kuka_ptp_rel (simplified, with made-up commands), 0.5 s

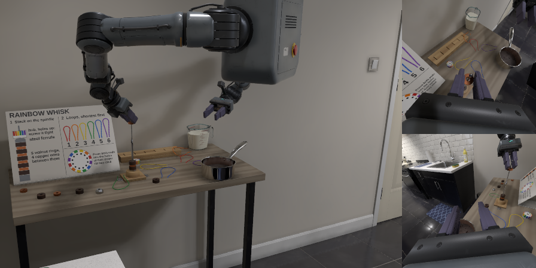R joints 53 88 -103 115 -10 47 -152, 288 -250 246, 7 96 -29, 100 -5 7, 43. L joints 90 28 -119 85 -21 29 -117, 524 -3 251, -9 -73 -68, -99 12 1, 23. Torso joints 562. Base. Camera -413 1264 617, 43 -86 -26, -89 -45 2

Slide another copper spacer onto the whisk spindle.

L: PTP_REL {A1 -9.58, A2 -4.82, A3 -2.21, A4 -10.81, A5 4.66, A6 0.97, A7 -5.01}
L: GRIP(0.0)
